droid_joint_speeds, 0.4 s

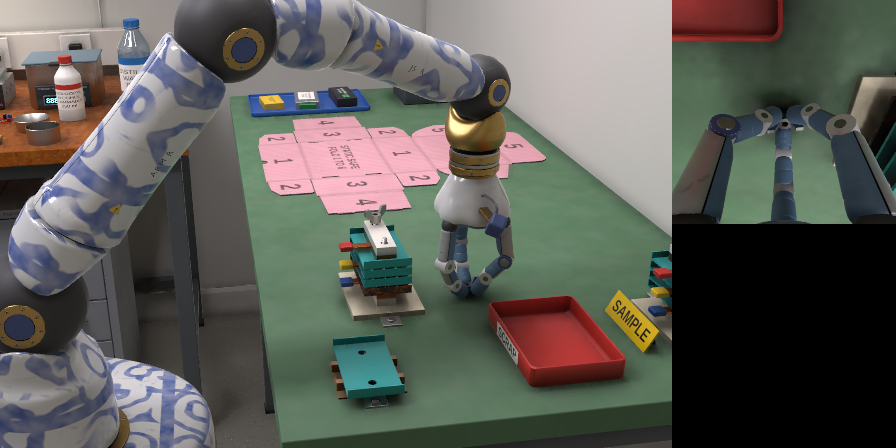R joints 3 34 25 84 -15 67 -126, 559 126 865, -1 0 -100, -87 49 0, 10, tips 0 -11 146, 11 6 146, -14 7 146. Torso joints 392. Base. Camera 253 -830 1362, 13 91 -38, 99 -15 -2

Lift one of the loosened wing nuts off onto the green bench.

[0.00, 0.00, 0.00, 0.00, 0.00, 0.00, -0.01, 0.88, 0.000, -0.014, 0.002, 0.015, 0.008, 0.003, -0.014, 0.009, 0.004, 0.000, 0.000, 0.000, 0.000]
